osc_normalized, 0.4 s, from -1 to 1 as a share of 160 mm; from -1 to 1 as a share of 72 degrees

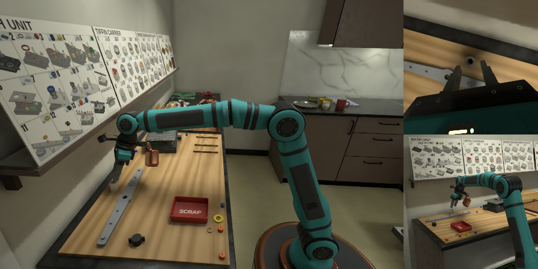R 925 -33 85, 35 17 -92, 43 -90 0, 44. Camera 574 647 579, 1 -91 -42, -100 -2 2

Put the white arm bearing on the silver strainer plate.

[0.005, 0.004, -0.013, 0.001, -0.003, -0.001, 0.20]
